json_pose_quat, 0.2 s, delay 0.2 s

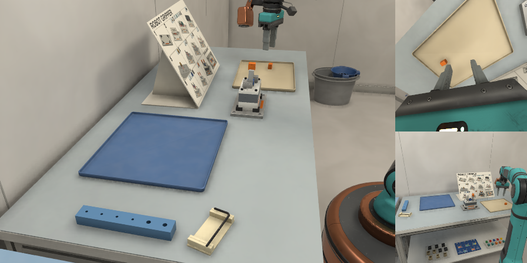R 612 -122 118, 0 2 -100, 17 99 2, 44. Camera 254 1189 495, 39 -78 -48, -90 -44 -2
{"arm": {"position": [0.612, -0.122, 0.118], "rotation": [0.000, -0.083, -0.996, -0.012], "gripper": 0.044}}

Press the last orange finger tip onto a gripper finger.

{"arm": {"position": [0.620, -0.193, 0.057], "rotation": [0.002, 0.068, -0.998, 0.001]}}
